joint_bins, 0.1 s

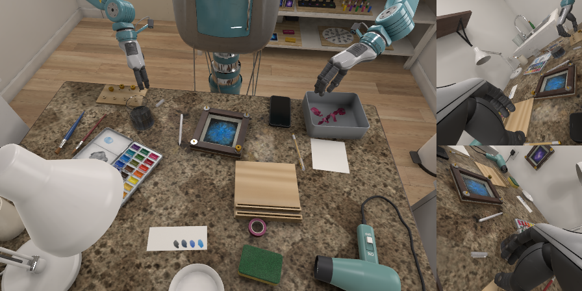R joints 79 78 -100 138 32 -48 56, 389 -250 86, 1 0 -100, 92 40 1, 25, tips 15 27 124, 24 67 126, 6 67 125. L joints 28 85 -30 110 124 -35 -51, 473 325 186, 22 -26 -94, -61 71 -34, 36, tips 14 -21 124, 21 -72 126, 4 -72 125. Torso joints 268. Base. Camera 1072 98 672, -60 -8 -80, -12 99 0

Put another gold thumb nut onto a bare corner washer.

124 147 126 125 142 150 98 66 128 128 128 128 128 128 128 128 128 128 128 128 128 128 128 128 96 128 128 128 128 128 128 128 128 128 128 128 128 128
